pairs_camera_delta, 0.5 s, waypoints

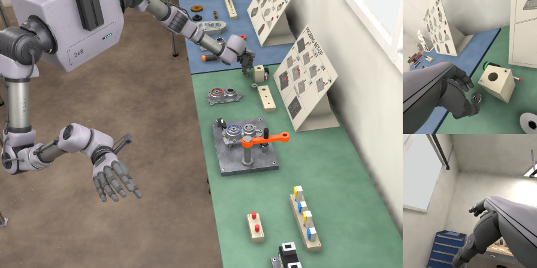R -171 144 1169, 62 75 -24, -13 -21 -97, 96, tips 15 -12 123, 26 105 124, 5 106 125, -16 106 122, -40 102 103. L 221 -315 2293, 7 75 66, -40 62 -67, 37, tips 15 -21 124, 23 -73 126, 5 -73 125, -11 -40 66, -27 -37 59. Base. Camera 1333, -7 -75 -66

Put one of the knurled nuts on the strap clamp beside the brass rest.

R: rotation rx=+0.5 ry=-0.2 rz=+0.3 | L: position x=+2 y=+13 z=+13 rotation rx=+0.3 ry=+0.1 rz=-0.1 grip=+1 thumb thumb_x=+0 thumb_y=+0 thumb_z=+0 index index_x=+0 index_y=-1 index_z=+0 middle middle_x=+0 middle_y=+0 middle_z=+0 ring ring_x=+0 ring_y=+0 ring_z=+0 little little_x=+0 little_y=+0 little_z=-1 | base forward=+0 left=+1 turn_left=-0.1
